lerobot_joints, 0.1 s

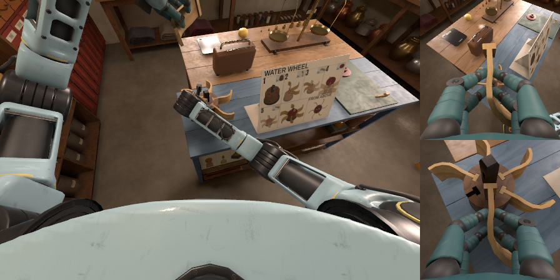R joints 38 -8 -54 77 -6 -92 155, 545 41 111, 55 -15 -82, -23 -97 2, 2, tips 19 -7 130, 19 11 130, -19 10 130, -19 -9 131. L joints 80 29 -44 91 -111 87 -79, 602 81 450, 54 -45 -71, -64 -77 0, 2, tips 19 10 130, 19 -9 131, -19 -9 130, -19 9 130. Torso joints 692. Base. Camera 118 1 632, 46 0 -89, 0 -100 0
{"right_j1.pos": 38.1, "right_j2.pos": -8.3, "right_j3.pos": -54.2, "right_j4.pos": 76.5, "right_j5.pos": -6.4, "right_j6.pos": -92.5, "right_j7.pos": 155.3, "right_grip.pos": 2, "right_thumb_x.pos": 18.5, "right_thumb_y.pos": -7.1, "right_thumb_z.pos": 130.2, "right_index_x.pos": 18.6, "right_index_y.pos": 11.2, "right_index_z.pos": 130.4, "right_middle_x.pos": -18.6, "right_middle_y.pos": 9.7, "right_middle_z.pos": 130.5, "right_ring_x.pos": -18.6, "right_ring_y.pos": -8.9, "right_ring_z.pos": 130.6, "left_j1.pos": 79.6, "left_j2.pos": 29.0, "left_j3.pos": -43.9, "left_j4.pos": 90.8, "left_j5.pos": -111.0, "left_j6.pos": 86.7, "left_j7.pos": -79.4, "left_grip.pos": 2, "left_thumb_x.pos": 18.9, "left_thumb_y.pos": 9.7, "left_thumb_z.pos": 129.9, "left_index_x.pos": 18.6, "left_index_y.pos": -8.8, "left_index_z.pos": 131.0, "left_middle_x.pos": -18.6, "left_middle_y.pos": -9.2, "left_middle_z.pos": 130.5, "left_ring_x.pos": -18.6, "left_ring_y.pos": 9.2, "left_ring_z.pos": 130.3, "t1.pos": 691.7, "forward.pos": 0.0, "left.pos": 0.0, "turn_left.pos": 0.0}

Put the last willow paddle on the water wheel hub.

{"right_j1.pos": 37.6, "right_j2.pos": -8.3, "right_j3.pos": -54.4, "right_j4.pos": 75.6, "right_j5.pos": -6.7, "right_j6.pos": -91.3, "right_j7.pos": 155.6, "right_grip.pos": 0, "right_thumb_x.pos": 18.4, "right_thumb_y.pos": 16.0, "right_thumb_z.pos": 116.2, "right_index_x.pos": 19.6, "right_index_y.pos": -23.8, "right_index_z.pos": 105.4, "right_middle_x.pos": -17.6, "right_middle_y.pos": -21.3, "right_middle_z.pos": 110.5, "right_ring_x.pos": -17.6, "right_ring_y.pos": 19.5, "right_ring_z.pos": 114.2, "left_j1.pos": 79.6, "left_j2.pos": 29.0, "left_j3.pos": -43.9, "left_j4.pos": 90.8, "left_j5.pos": -111.0, "left_j6.pos": 86.7, "left_j7.pos": -79.4, "left_grip.pos": 0, "left_thumb_x.pos": 18.9, "left_thumb_y.pos": -9.4, "left_thumb_z.pos": 119.9, "left_index_x.pos": 18.6, "left_index_y.pos": 24.9, "left_index_z.pos": 107.6, "left_middle_x.pos": -18.6, "left_middle_y.pos": 22.9, "left_middle_z.pos": 108.5, "left_ring_x.pos": -18.6, "left_ring_y.pos": -22.9, "left_ring_z.pos": 108.4, "t1.pos": 691.7, "forward.pos": 0.0, "left.pos": 0.0, "turn_left.pos": 0.0}
